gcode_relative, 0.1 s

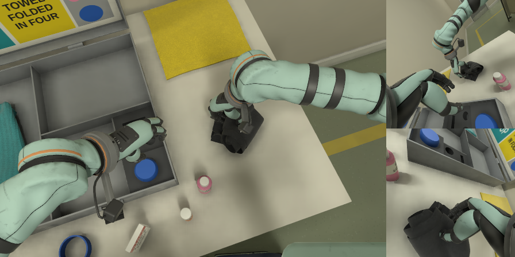R 547 74 33, -17 -32 -93, 44 82 -36, 27, tips 12 19 104, 18 59 105, 3 59 105. L 454 241 163, 11 -10 -99, -73 67 -15, 35, tips 12 -15 104, 18 -63 106, 3 -63 105. Base. Camera 283 148 666, 37 2 -93, -6 -100 -5

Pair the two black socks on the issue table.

T1 G91 G1 X0.5 Y1.5 Z-0.1 A3.1 B-1.7 C-0.1 S33.5
